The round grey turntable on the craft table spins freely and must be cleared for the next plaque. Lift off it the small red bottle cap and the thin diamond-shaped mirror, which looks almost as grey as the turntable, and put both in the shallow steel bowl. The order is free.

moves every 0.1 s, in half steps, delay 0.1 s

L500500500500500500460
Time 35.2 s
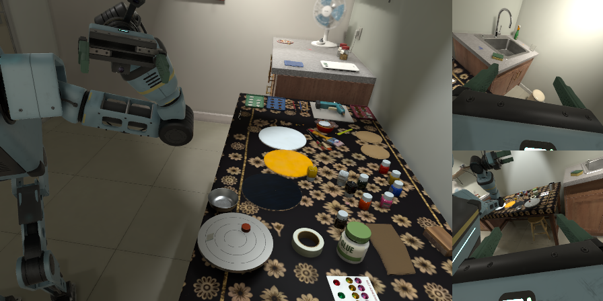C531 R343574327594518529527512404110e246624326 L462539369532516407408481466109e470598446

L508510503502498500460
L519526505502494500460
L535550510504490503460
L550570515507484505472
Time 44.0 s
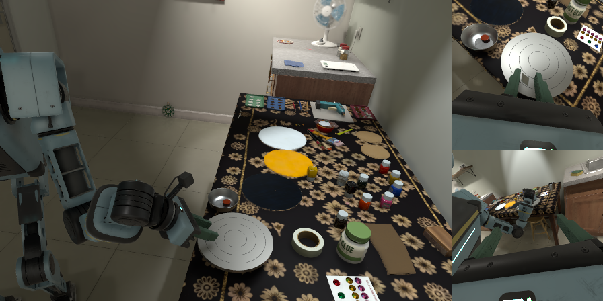C531 R343574327594518529527512404110e246624326 L499634380568565534544500410028e417649400

L500504502e493500495
L502506502500498500500e488500490
L502508502e486498489
L502508502e485500491
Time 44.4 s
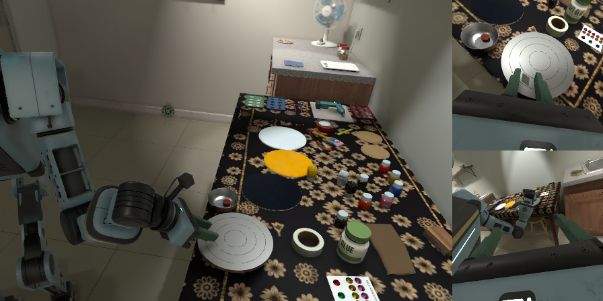C531 R343574327594518529527512404110e246624326 L499635381568565534545500411028e414649398

L500508500e489502494
L500508500
L500508500
L500508502
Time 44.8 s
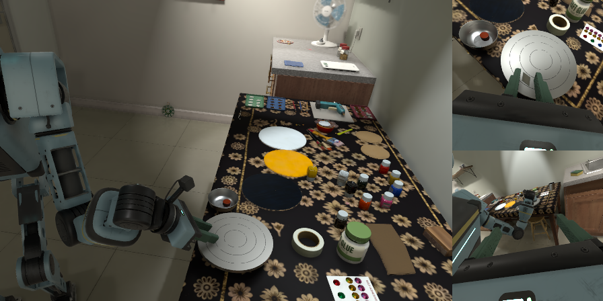C531 R343574327594518529527512404110e246625326 L499637381568565534545500411028e413649398

L500506500
L500500500
hold
hold
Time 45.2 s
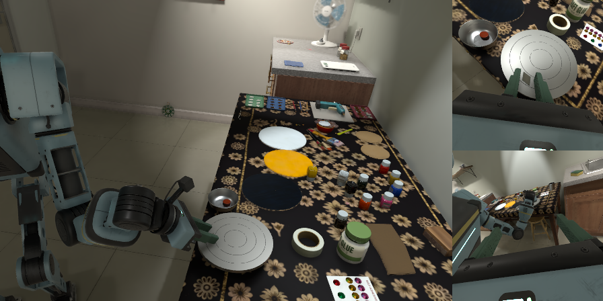C531 R343574327594518529527512404110e246625326 L499637381568565534545500411028e413650398

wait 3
L500500500500500500484
hold
L500502500
hold
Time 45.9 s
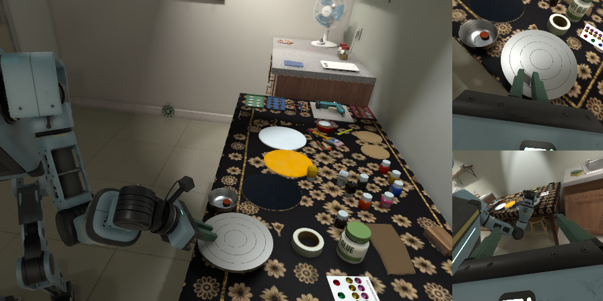C531 R343574327594518529527512404110e246624326 L499637381568565534545500411015e413650398

hold
L500502500500500500495
L500502500500500500504
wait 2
L502486502
L503470509500500502500
L505456531497498506500
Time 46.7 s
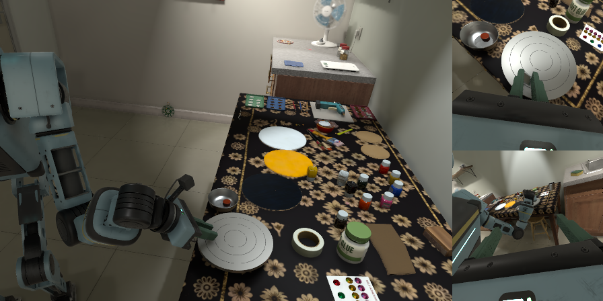C531 R343574327594518529527512404110e246625326 L499634382568565534545500411015e414649397

L508454558494498509500
L513470579494500513500
L516488594493500517500
L515500600491498519500
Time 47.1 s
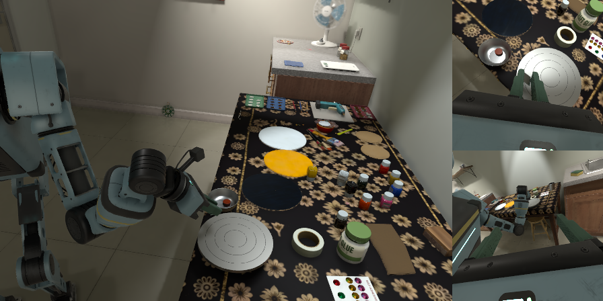C531 R343574327594518529527512404110e246625326 L502627398561573531545500411015e422647400

L513510600490498521500e534494524
L512524592493500519500e522500526
L511536577493500515500e509506528
L508540548496498510500e496510522
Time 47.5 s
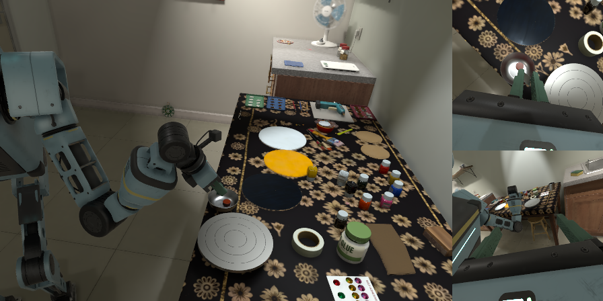C531 R343574327594518529527512404110e246624326 L504632418551582526545500411015e427647406

L504536523e488512512
L499522506500500502500
hold
L500500498
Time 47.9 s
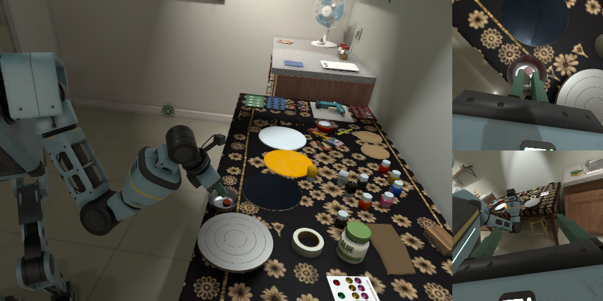C531 R343574327594518529527512404110e246625326 L505637421549584525545500411015e426648407

hold
L500500500
hold
L500508500
L500520498
L500528498
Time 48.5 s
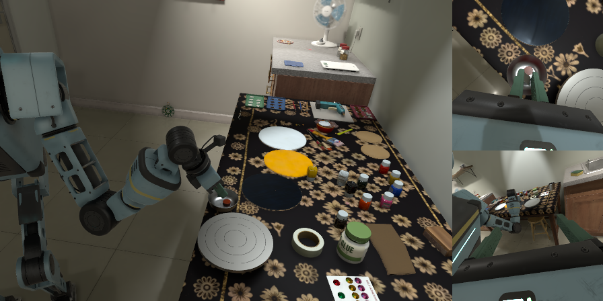C531 R343574327594518529527512404110e246625326 L505639421549584525545500411015e424649407

L500532498
L498528500
L498522500
L500512500
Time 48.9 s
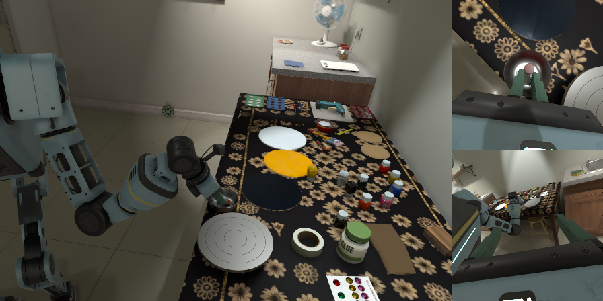C531 R343574327594518529527512404110e246625326 L505645420549584525545500411015e421651409

hold
L500502500
hold
L500500500
L500500500500500500510
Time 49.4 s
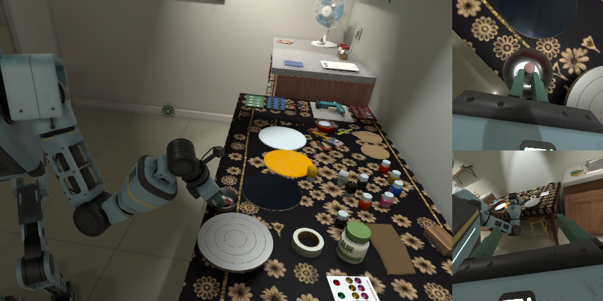C531 R343574327594518529527512404110e246625326 L505645420549584525545500411015e420651409

L500500500500500500506
hold
hold
L500490500
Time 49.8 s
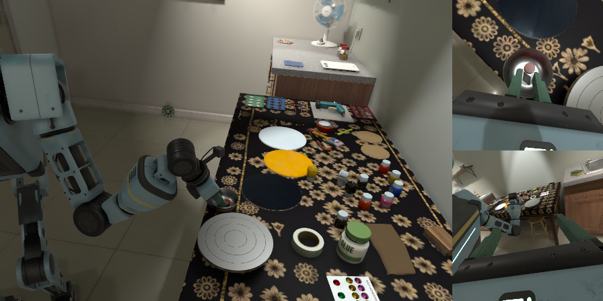C531 R343574327594518529527512404110e246625326 L505645420549584525545500411021e420651409

L500474500
L500450500e529484487
L498428500e544472483
L493412495500500500540e546458457
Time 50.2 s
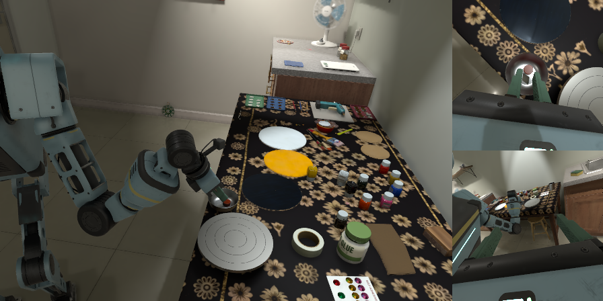C531 R343574327594518529527512404110e246624326 L505635420549583525545500411021e426648407

L491426492500500500540e531458440
L495464495500500500540e512476464
L498492500500500500540
L500500500500498500529
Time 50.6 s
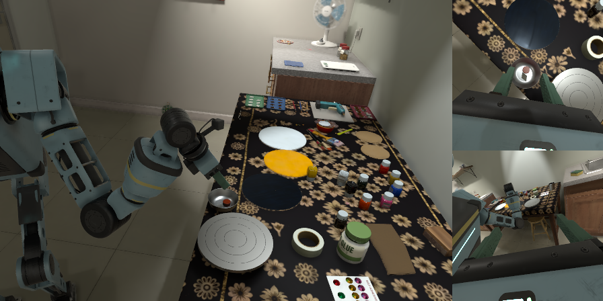C531 R343574327594518529527512404110e246624326 L503625419549583525545500411066e431642399

hold
hold
hold
hold
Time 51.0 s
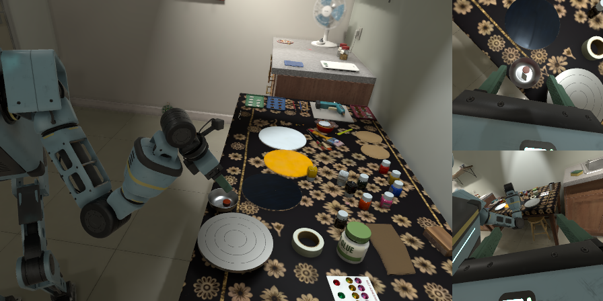C531 R343574327594518529527512404110e246624326 L503625419549583525546500411080e431642399

hold
hold
hold
hold
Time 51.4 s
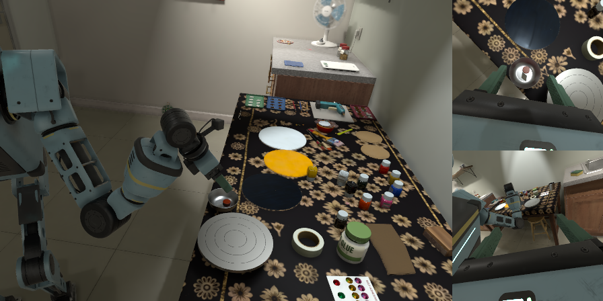C531 R343574327594518529527512404110e246624326 L503625419549583525546500411080e431642399

hold
hold
hold
hold
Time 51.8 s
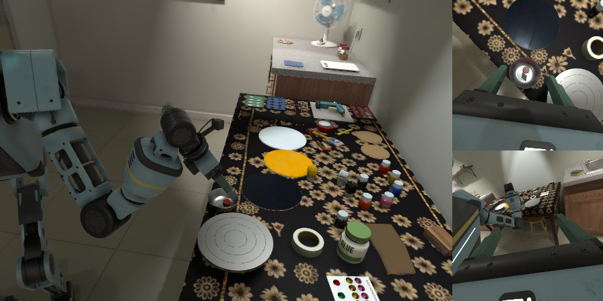C531 R343574327594518529527512404110e246624326 L503625419549583525546500411080e431642399

done
